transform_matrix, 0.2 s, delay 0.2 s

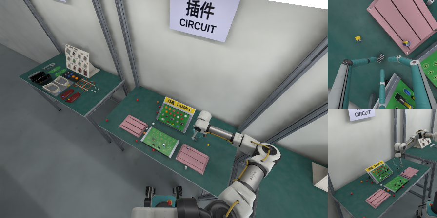R 546 -270 834, 0 0 -100, 23 97 0, 39, tips 0 -26 199, 22 13 199, -23 13 199. Base. Camera 76 -9 1881, 58 1 -81, 0 -100 0
matrix: -0.973 0.232 0.000 0.546 0.232 0.973 0.005 -0.270 0.001 0.004 -1.000 0.834; gripper: 0.039; thumb: 0.000 -0.026 0.199; index: 0.022 0.013 0.199; middle: -0.023 0.013 0.199
base: 0.000 0.000 0.000

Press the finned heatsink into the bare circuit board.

matrix: -0.970 0.241 0.000 0.546 0.241 0.970 0.005 -0.272 0.001 0.004 -1.000 0.824
